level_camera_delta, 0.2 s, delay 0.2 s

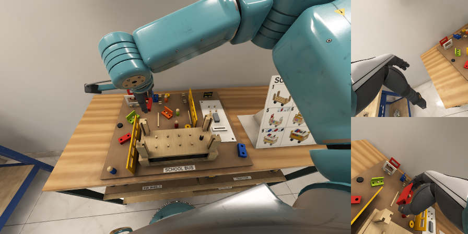R -102 287 306, 0 100 2, -2 -2 100, 51, tips 16 14 124, 24 80 126, 7 80 125. L -444 92 133, 0 100 0, 28 0 -96, 96, tips 15 12 123, 21 -106 124, 4 -106 125. Base. Head -16 50. Camera 484, 0 77 64, 100 0 0

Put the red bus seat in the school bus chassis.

R527525414499492500485t501517498i499492499m500491498 L500500500 B500500500 E501500
